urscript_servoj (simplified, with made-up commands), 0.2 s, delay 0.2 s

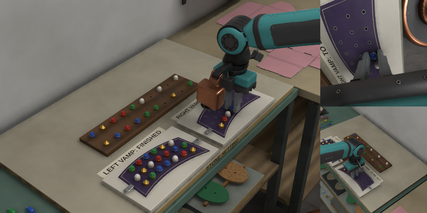R joints -26 -14 125 0 69 -84, 445 185 850, 0 -1 -100, -94 -33 0, 18. Camera -405 901 1648, 70 -40 -59, -51 -86 -3
servoj([-0.4500, -0.2500, 2.1850, -0.0049, 1.2081, -1.4589])
rq_move(213)

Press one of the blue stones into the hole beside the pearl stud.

servoj([-0.4498, -0.2590, 2.1589, -0.0050, 1.2431, -1.4587])
